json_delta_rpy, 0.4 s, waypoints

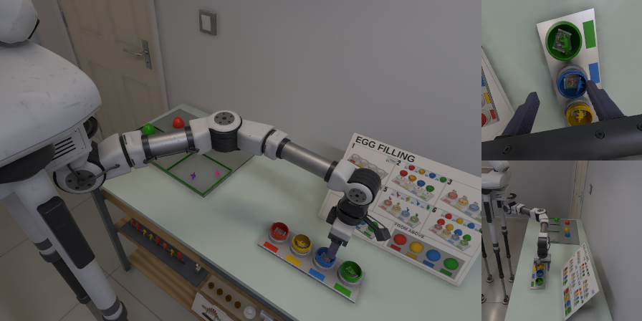R 565 -572 94, 0 0 -100, -100 -1 0, 69. Base. Camera 32 -589 761, 64 41 -65, 58 -82 5

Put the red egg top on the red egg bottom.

{"arm": {"position": {"x": 42.7, "y": 145.7, "z": -0.8}, "rotation": {"roll": 0.2, "pitch": 0.3, "yaw": 0.0}, "grip": 0.68}, "base": {"forward": -0.1, "left": 0.0, "turn_left": 0.0}}
